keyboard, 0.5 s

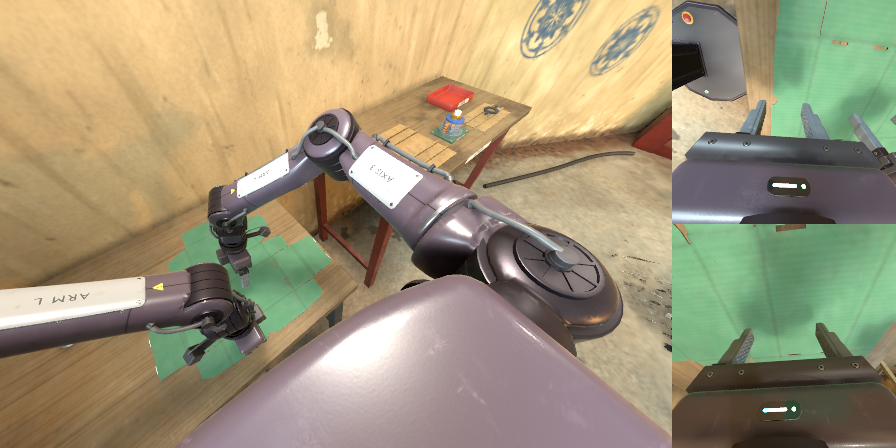R -300 644 301, -20 97 -17, 62 -1 -79, 90. L -205 614 127, -6 99 8, -62 -10 78, 50. Base. Head -38 53. Camera 702, 0 80 60, 100 0 0

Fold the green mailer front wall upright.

R> d1 f46 s1 L> d1 s1
